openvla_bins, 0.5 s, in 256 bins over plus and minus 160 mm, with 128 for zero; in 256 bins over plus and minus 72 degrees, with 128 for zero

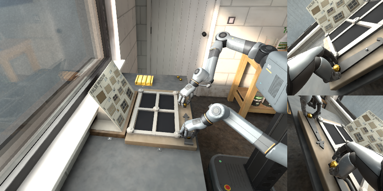R 284 56 1126, 0 83 56, -89 25 -37, 28, tips 17 25 123, 26 69 125, 6 69 124, -13 40 67. L 247 217 898, -1 82 57, 100 6 -7, 28, tips 17 -24 124, 26 -69 125, 6 -69 125, -13 -40 67. Base. Camera 718, -1 -82 -57

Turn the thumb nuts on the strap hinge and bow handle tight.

128 129 129 128 128 128 73 128 128 128 128 128 128 128 128 128 128 128 128 128 128 128 128 128 128 76 128 128 128 128 128 128 128 128 128 128 128 128 128 128 128
